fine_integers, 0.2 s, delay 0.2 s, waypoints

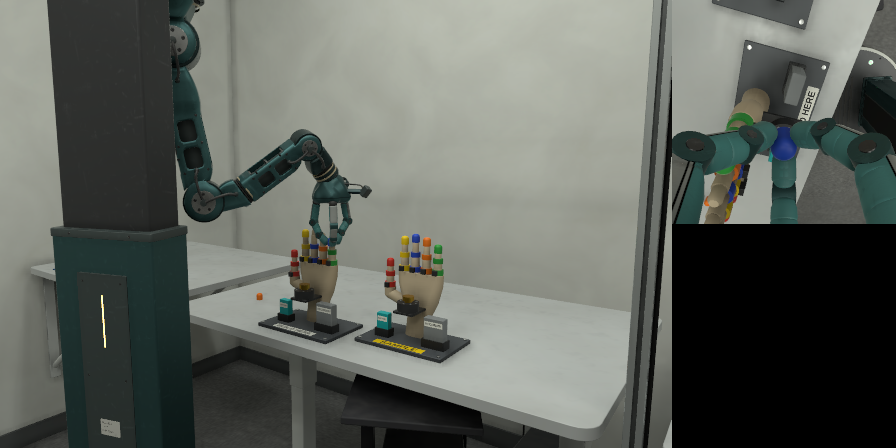R 288 -283 240, 1 -1 -100, -83 55 -2, 13, tips 0 -15 152, 12 7 152, -14 8 152. Base. Camera -947 -744 459, 93 34 -14, 34 -94 0
28777,-28350,23988,-14854,27643,-247,1308,0,-1452,15188,1221,705,15212,-1377,795,15188,0,0,0

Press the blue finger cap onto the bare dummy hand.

34396,-22012,28216,-18886,25175,-75,0,0,-464,14691,-156,-53,14378,-73,50,14413,-11,0,4
